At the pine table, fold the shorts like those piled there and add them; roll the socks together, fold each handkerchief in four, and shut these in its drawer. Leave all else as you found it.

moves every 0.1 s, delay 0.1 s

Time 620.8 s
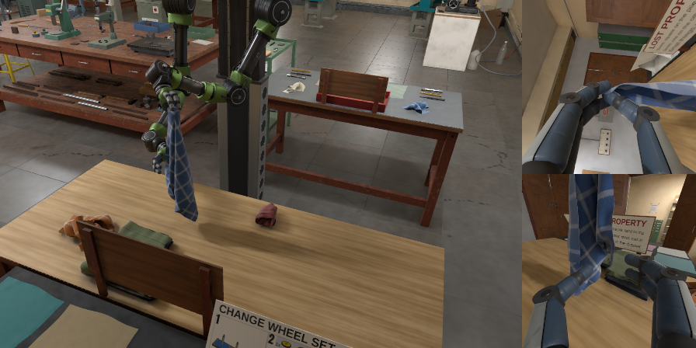C532 R415710590519500402403486481044t500469645i512530646m488530647e409668716 L433638571540494408503600494000t500500643i512495648m488499645e478657666

R497499498500495496500
R499499499 L501499502500503500500
R500499500
hold
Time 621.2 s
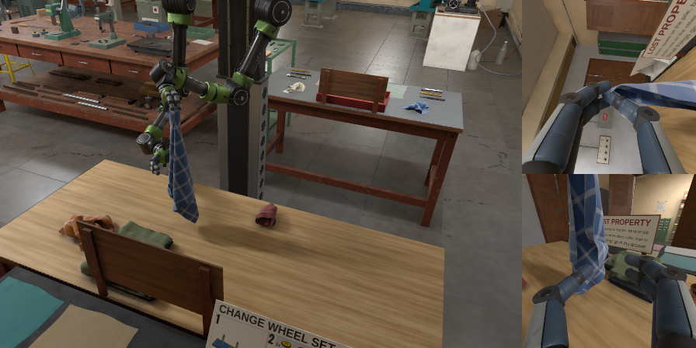C532 R414710589523500403403489477044t500469645i512530646m488530647e408668712 L433637571536494407503600494000t500500643i512495648m488499645e479659667

L502500501
hold
hold
hold
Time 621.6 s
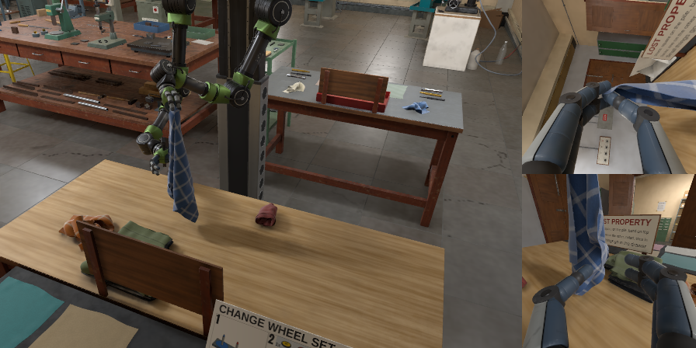C532 R414710589523500403403489477044t500469645i512530646m488530647e408667712 L433638572535494407503600494000t500500643i512495648m488499645e480659667

L501499501
R502499500
hold
hold
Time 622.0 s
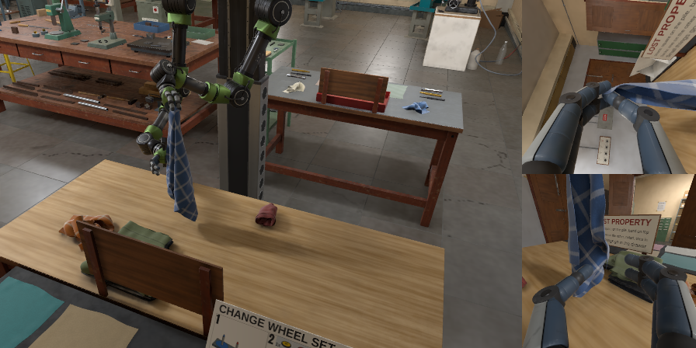C532 R414710589523500403403489477044t500469645i512530646m488530647e408667712 L433638572535494407503600495000t500500643i512495648m488499645e480659667

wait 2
R501499501
hold
R503499496
R504499491
R506498484
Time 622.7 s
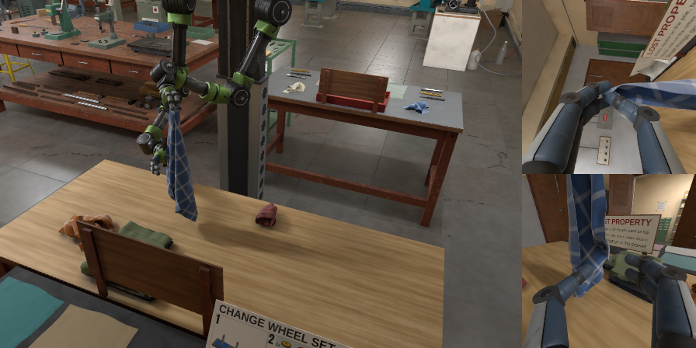C532 R415710588523500403403489477044t500469645i512530646m488530647e408667711 L433638572535494407503600494000t500500643i512495648m488499645e480659667

R507498480
R508499478
R508499478
R507499480
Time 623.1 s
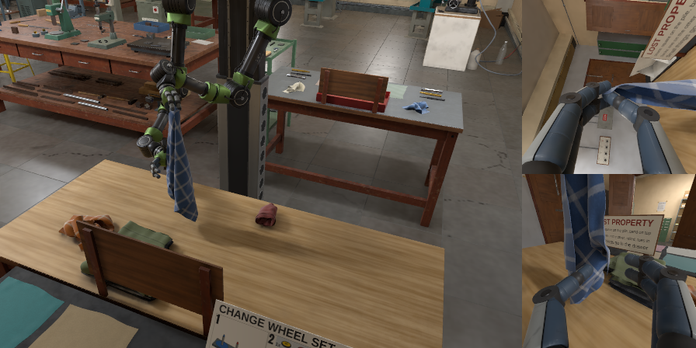C532 R417710581523499403403489477044t500469645i512530646m488530647e407665703 L433638571535494407503600495000t500500643i512495648m488499645e480659667

R506499484
R505498491
R503498496
hold
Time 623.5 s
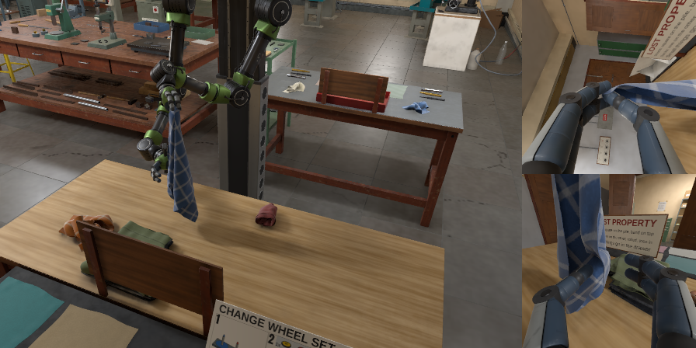C532 R419710576523499403403489477044t500469645i512530646m488530647e406664698 L433638571535494407503600495000t500500643i512495648m488499645e480659667

hold
hold
Rt500505500i500496500m500495500
hold
Rt500505500i500496500m500495500
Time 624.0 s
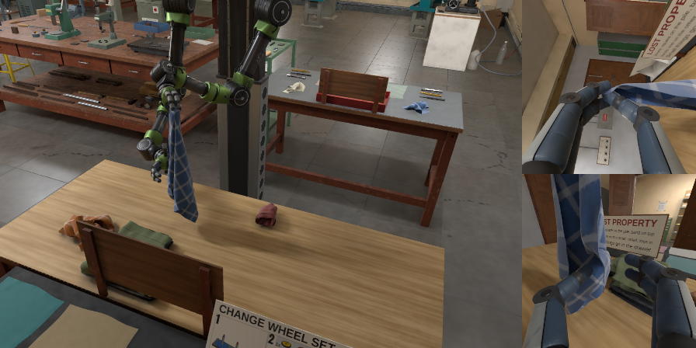C532 R419710576523500403403489477040t500471645i512528646m488528647e406664698 L433638572535494407503600495000t500500643i512495648m488499645e480659667

Rt500505500i500496500m500495500
Rt500505500i500496500m500495500
Rt500505500i500496500m500495500
Rt500505500i500496500m500495500
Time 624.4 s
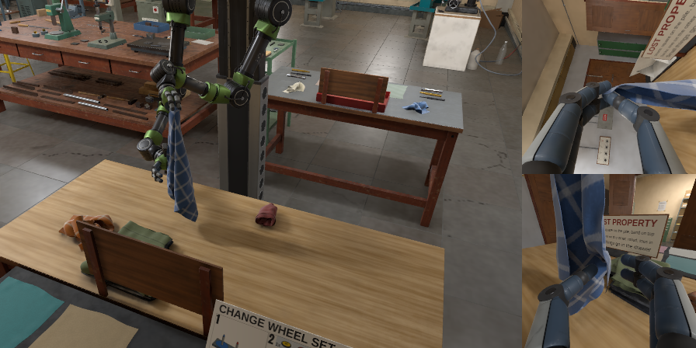C532 R419710576523500403403489477029t500477645i512524646m488522647e406664698 L433638571535494407503600495000t500500643i512495648m488499645e480659667

Rt500505500i500496501m500495500
Rt500505500i500496501m500495500
Rt500505500i500496500m500495500
Rt500505500i500494500m500494500
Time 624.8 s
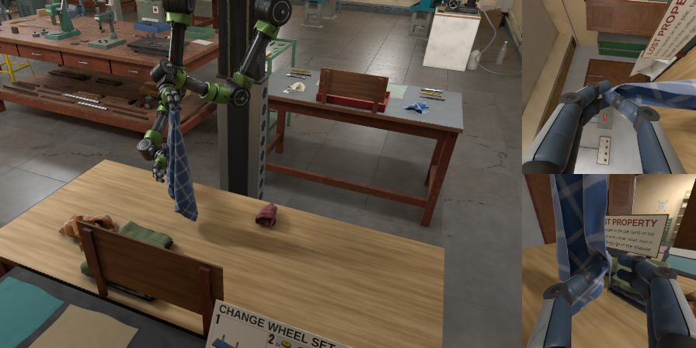C532 R419710576523500403403489477018t500483645i512519647m488517647e406664698 L433638571535494407503600495000t500500643i512495648m488499645e480659667

Rt500505500i500494500m500494500
Rt500505500i500495500m500494500
Rt500505500i500494500m500494500
Rt500505500i500494500m500494500
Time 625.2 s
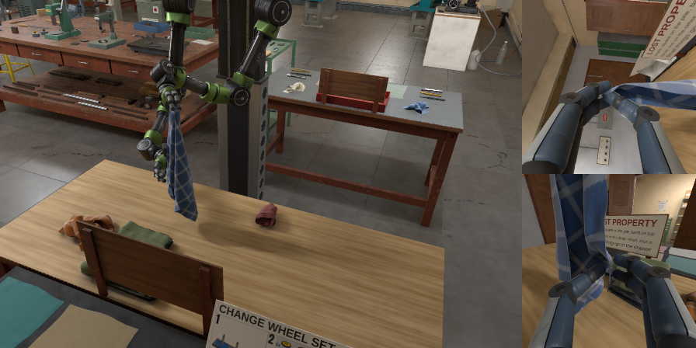C532 R419710576523500403403489477006t500489645i512513647m488510647e406664698 L433638571535494407503600495000t500500643i512495648m488499645e480659667

Rt500505500i500494500m500495500
Rt500504500i500494500
Rt500505500i500494500m500494500
Rt500505500i500494500
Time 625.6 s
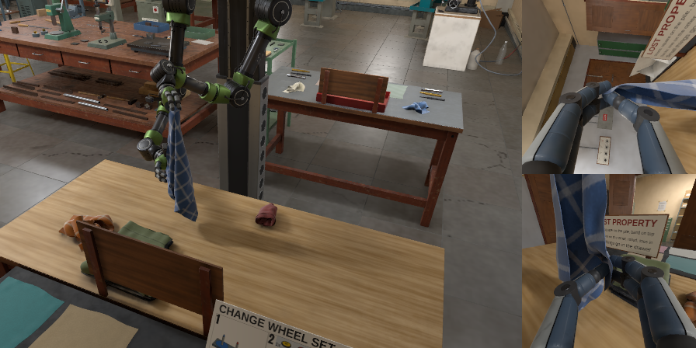C532 R419710576523500403403489477000t500493646i512507647m488506647e406664698 L433638571535494407503600495000t500500643i512495648m488499645e480659667

Rt500502499i500497499m500497499
Rt500514493i500488495m500488494
Rt500525485i500480489m500479488
Rt500531480i500474486m500474485
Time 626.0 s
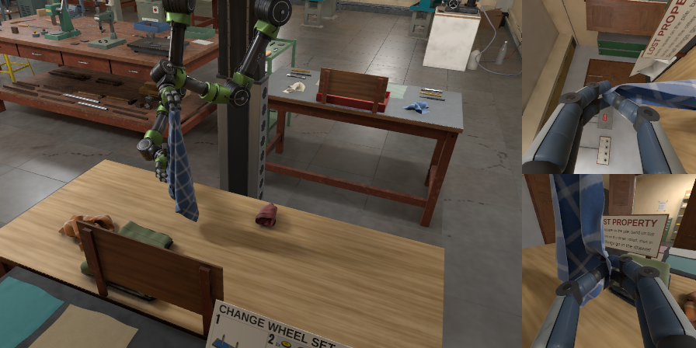C532 R419710576523500403403489477000t500494646i512504647m488504647e406664698 L433638571535494407503600495000t500500643i512495648m488499645e480659667

hold
Ri500476486
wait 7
R500498502500500501500 L502499501
R499497503501500502500 L503499502500501500500
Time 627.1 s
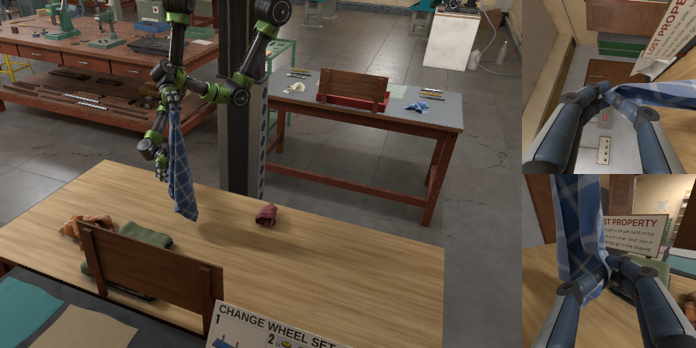C532 R419710576523500403403489477000t500495646i512503647m488503647e406664698 L433638571535494407503600495000t500500643i512495648m488499645e480659667

R497496505501501503500 L505500503501502500500
R496495507501501504500 L506500503501503500500
R495493508501501506500 L507499504502503500500
R493492509502501507500 L508499504502503500500
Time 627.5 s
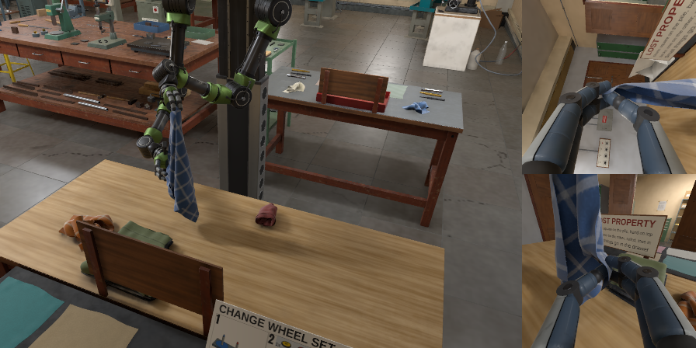C532 R417708578523502403404485477000t500495646i512503647m488503647e407665703 L435638572533495406503600496000t500500643i512495648m488499645e482660668

R492490511502502508500 L509499505502504500500
R491489512503502509500 L511500505503504500500
R490487514503502510500 L512500505503505500500
R489486514503502512500 L513501506504506501500
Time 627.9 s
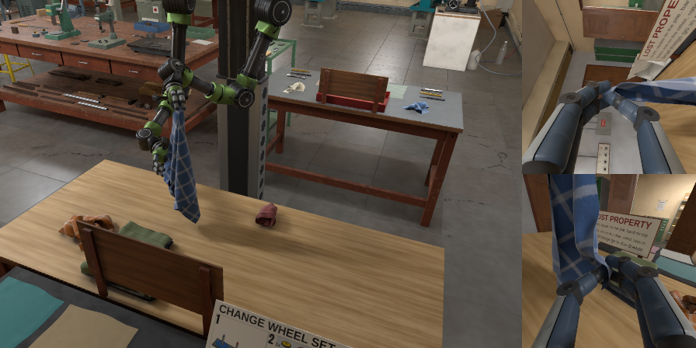C532 R414705581520508402406475478000t500495645i512503647m488503647e408667711 L438638573528498404503600499000t500500643i512495648m488499646e485662669

R489486515503502513500 L513502507504506501500
R488485516503502513500 L513502507504507500500
R488484516503502513500 L513503507504507500500
R489484516503502513500 L512503507504507500500
